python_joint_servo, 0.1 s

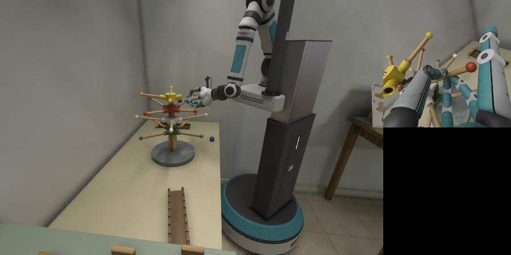R joints -90 28 139 -113 67 -20, 269 443 297, 85 44 -30, -20 -26 -94, 6, tips 0 -11 145, 99 -32 141, 6 9 145, -7 9 145, -89 -29 145. Torso joints 700. Base. Camera -560 1008 576, 75 -52 -41, -57 -82 0
arm.servo_j([-1.579, 0.496, 2.422, -1.967, 1.171, -0.352])
arm.gripper.move(0.006)
arm.move_thumb(0.000, -0.011, 0.145)
arm.move_index(0.099, -0.032, 0.141)
arm.move_middle(0.006, 0.009, 0.145)
arm.move_ring(-0.007, 0.009, 0.145)
arm.move_little(-0.089, -0.029, 0.145)
torso.move(0.700)
base.move(0.000, 0.000, 0.000)

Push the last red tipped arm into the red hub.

arm.servo_j([-1.581, 0.507, 2.406, -1.963, 1.169, -0.357])
arm.gripper.move(0.018)
arm.move_thumb(0.000, 0.018, 0.121)
arm.move_index(0.099, -0.033, 0.140)
arm.move_middle(-0.006, -0.015, 0.125)
arm.move_ring(0.006, -0.015, 0.125)
